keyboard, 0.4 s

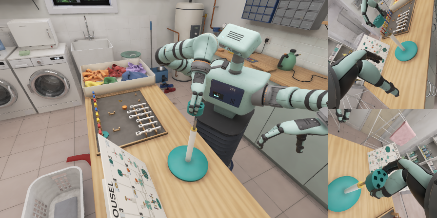R 120 317 441, -1 100 1, -33 1 -94, 52, tips 12 7 105, 17 72 105, 3 72 105. L 333 339 284, 0 100 -1, 97 0 -22, 81, tips 13 10 103, 18 -89 104, 3 -90 105. Base. Camera 647, 1 60 80, 100 -2 0

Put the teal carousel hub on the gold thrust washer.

R> d9 f14 s7 x15
